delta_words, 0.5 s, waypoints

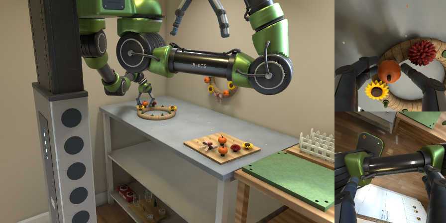R 86 20 810, -1 100 0, 90 1 -44, 126, tips 0 -75 146, 12 74 147, -12 74 147. L -143 528 1855, 0 100 -1, 100 0 -6, 42, tips 0 29 144, 12 -30 146, -12 -29 146. Base. Camera 1371, 0 30 96, 100 -1 0

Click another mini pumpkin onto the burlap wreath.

R near 1 tipaway 0 L up 16 near 1 tipaway 0 open 8t500504501i500498501m500497500 B499500500
